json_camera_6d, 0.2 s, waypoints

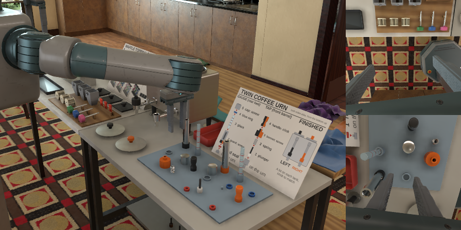R 15 49 1492, -1 91 41, -83 22 -51, 44. L -652 -413 1798, -1 91 40, 71 29 -64, 128. Base. Camera 790, 1 -91 -41
{"right": {"position": [0.015, 0.049, 1.492], "rotation": [0.558, 0.347, -0.754, -0.830, 0.222, -0.511], "gripper": 0.044}, "left": {"position": [-0.652, -0.413, 1.798], "rotation": [0.706, -0.283, 0.650, 0.709, 0.290, -0.643], "gripper": 0.128}, "base": [0.000, 0.000, 0.000]}

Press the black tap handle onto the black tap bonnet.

{"right": {"position": [0.054, 0.094, 1.440], "rotation": [0.777, 0.262, -0.572, -0.629, 0.314, -0.711], "gripper": 0.044}, "left": {"position": [-0.652, -0.412, 1.798], "rotation": [0.706, -0.282, 0.650, 0.708, 0.291, -0.643], "gripper": 0.128}, "base": [0.000, 0.000, 0.000]}
